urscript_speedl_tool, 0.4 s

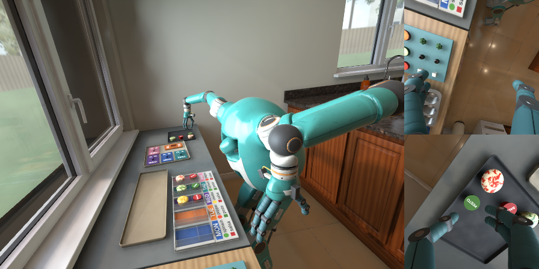R -167 524 1667, -3 100 -4, -61 -4 -79, 47, tips 0 -33 145, 12 32 147, -12 32 147. L 173 413 405, 1 100 -1, 92 -1 40, 126, tips 0 83 141, 12 -82 142, -12 -82 142. Base. Camera 604, -3 34 94, 100 9 0

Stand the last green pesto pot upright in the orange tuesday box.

speedl(in_tool([0.004, -0.002, 0.034, 0.00, 0.00, 0.00]), a=5) # right
rq_move(159) # right
set_thumb([0.000, 0.000, 0.000]) # right
set_index([0.000, 0.000, 0.000]) # right
set_middle([0.000, 0.000, 0.000]) # right
speedl(in_tool([0.000, 0.000, 0.000, 0.00, 0.00, 0.00]), a=5) # left
rq_move(0) # left
set_thumb([0.000, 0.000, 0.000]) # left
set_index([0.000, 0.000, 0.000]) # left
set_middle([0.000, 0.000, 0.000]) # left
set_base([0.000, 0.000, 0.000])
